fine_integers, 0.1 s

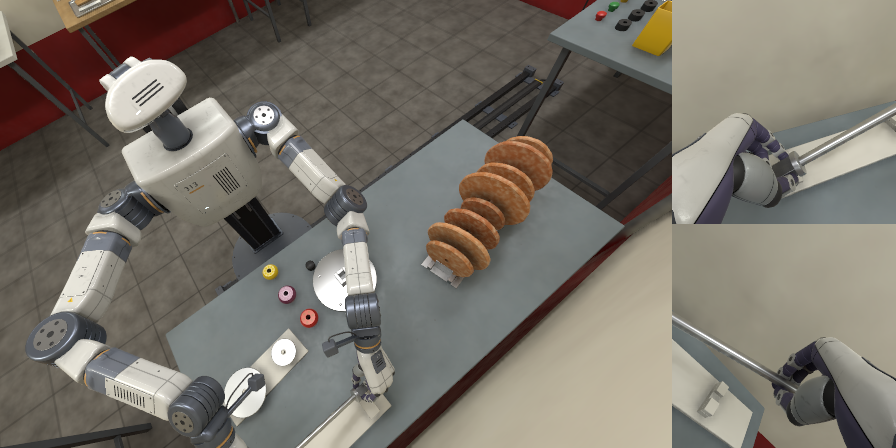R 779 -252 898, 28 -29 -91, 96 13 25, 0, tips 17 47 120, 23 56 124, 5 52 122, -9 40 59, -21 40 53. L 768 6 810, 2 -51 -86, -100 -4 0, 4, tips 15 -34 124, 15 -63 125, 7 -44 67, -10 -40 59, -21 -39 54. Base. Camera 796 65 1634, -45 17 -87, 59 80 -15
77899,-25243,89789,18373,20143,-400,0,1651,4702,12024,2275,5594,12419,549,5157,12222,-943,3993,5885,-2111,3988,5328,76823,614,81027,19579,-18805,5396,421,1503,-3428,12400,1518,-6305,12531,655,-4392,6696,-1003,-3973,5904,-2103,-3907,5365,0,0,0

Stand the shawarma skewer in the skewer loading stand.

75156,-22205,93510,16858,19510,-637,0,1598,4959,11949,2230,5417,12279,556,5140,12246,-1042,4039,6244,-2107,3923,5681,74079,2060,81425,19277,-18623,5715,0,1790,-5734,11454,1911,-3815,11535,653,-4392,6426,-1013,-4040,5781,-2059,-3999,5246,-2,-2,-1
